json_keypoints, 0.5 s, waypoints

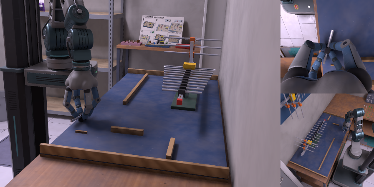R 294 -396 43, 0 0 -100, 70 -72 0, 19, tips 0 -18 157, 22 0 157, 0 20 157, -22 0 157. Base. Camera 696 -1388 445, -18 94 -29, 98 20 3
{"arm": {"points": [294.2, -396.1, 162.8, 280.5, -382.0, 42.8, 307.9, -410.2, 42.8], "thumb": [0.0, -18.1, 156.9], "index": [22.1, 0.0, 157.2], "middle": [0.0, 20.2, 157.2], "ring": [-22.0, 0.0, 157.0]}, "base": [0.0, 0.0, 0.000]}

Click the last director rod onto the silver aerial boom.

{"arm": {"points": [388.9, -384.7, 226.0, 377.0, -381.4, 106.0, 401.3, -387.9, 106.0], "thumb": [0.0, -10.7, 153.2], "index": [10.0, 0.0, 152.1], "middle": [0.0, 8.1, 151.3], "ring": [-9.3, 0.0, 151.1]}}
